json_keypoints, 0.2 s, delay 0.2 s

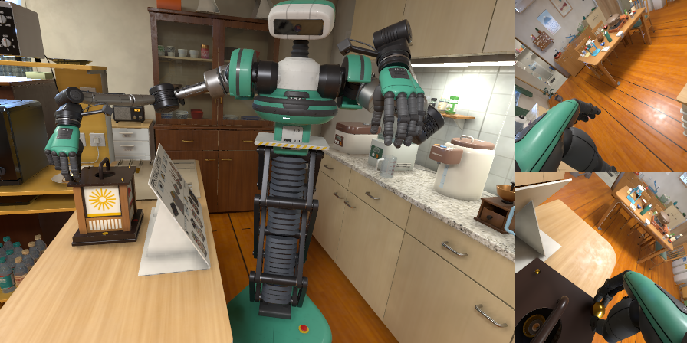R 410 -622 1065, -14 -7 -99, 93 34 -15, 20, tips 15 29 124, 24 64 125, 7 64 125, -10 40 62, -20 39 56. L 535 167 1268, 0 0 -100, -100 0 0, 96, tips 15 12 123, 21 -106 124, 4 -106 125, -13 -107 122, -28 -104 102. Base. Camera 1145 -35 1367, -95 -8 -32, -10 99 6
{"right": {"points": [426.4, -612.9, 1183.2, 391.4, -628.7, 1067.7, 428.6, -614.9, 1061.6], "thumb": [14.9, 29.2, 124.1], "index": [23.7, 64.2, 125.4], "middle": [6.6, 64.4, 125.1], "ring": [-9.6, 39.6, 62.4], "little": [-20.5, 39.0, 56.4]}, "left": {"points": [535.2, 167.2, 1387.9, 477.0, 167.1, 1268.0, 593.0, 167.1, 1267.8], "thumb": [15.0, 12.0, 123.1], "index": [21.1, -105.6, 124.2], "middle": [4.0, -106.2, 125.3], "ring": [-12.6, -106.9, 121.5], "little": [-28.2, -104.4, 102.2]}, "base": [0.0, 0.0, 0.000]}

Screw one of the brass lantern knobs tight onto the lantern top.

{"right": {"points": [429.3, -626.3, 1181.6, 398.3, -619.5, 1065.2, 421.8, -627.4, 1061.2], "thumb": [15.9, 39.2, 121.1], "index": [22.6, 57.7, 124.3], "middle": [6.5, 60.2, 123.9], "ring": [-9.6, 39.7, 58.3], "little": [-20.5, 39.6, 53.3]}, "left": {"points": [535.2, 167.3, 1387.9, 477.0, 167.2, 1268.0, 593.0, 167.2, 1267.8]}}
